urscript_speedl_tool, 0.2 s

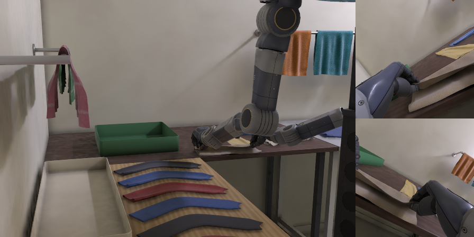R 333 437 1678, -34 76 55, -20 -63 75, 0, tips 16 40 125, 21 51 126, 4 47 125, -13 47 121, -28 49 110. L 114 434 1640, -8 78 62, 20 62 -75, 0, tips 13 -41 125, 23 -50 125, 4 -49 126, -13 -47 122, -28 -49 109. Base. Camera 468, 0 19 98, 100 0 0

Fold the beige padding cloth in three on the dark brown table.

speedl(in_tool([0.001, -0.004, -0.003, -0.02, -0.01, -0.01]), a=5) # right
rq_move(255) # right
set_thumb([0.000, 0.000, 0.000]) # right
set_index([0.000, 0.000, 0.000]) # right
set_middle([0.000, 0.000, 0.000]) # right
set_ring([0.000, 0.000, 0.000]) # right
set_little([0.000, 0.000, 0.000]) # right
speedl(in_tool([0.000, 0.003, -0.003, 0.02, 0.00, 0.00]), a=5) # left
rq_move(255) # left
set_thumb([0.000, 0.000, 0.000]) # left
set_index([0.000, 0.000, 0.000]) # left
set_middle([0.000, 0.000, 0.000]) # left
set_ring([0.000, 0.000, 0.000]) # left
set_little([0.000, 0.000, 0.000]) # left
set_base([0.000, 0.000, 0.00])
